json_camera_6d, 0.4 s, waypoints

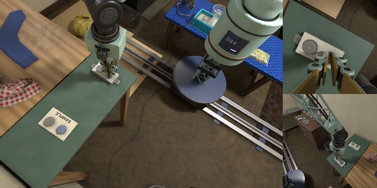R -143 -100 767, -11 42 90, 96 27 -1, 8. Camera 712, 11 -42 -90
{"arm": {"position": [-0.143, -0.100, 0.767], "rotation": [0.245, -0.868, 0.432, 0.963, 0.269, -0.006], "gripper": 0.008}}

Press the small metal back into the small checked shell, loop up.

{"arm": {"position": [-0.143, -0.098, 0.770], "rotation": [0.245, -0.868, 0.432, 0.963, 0.269, -0.005], "gripper": 0.018}}
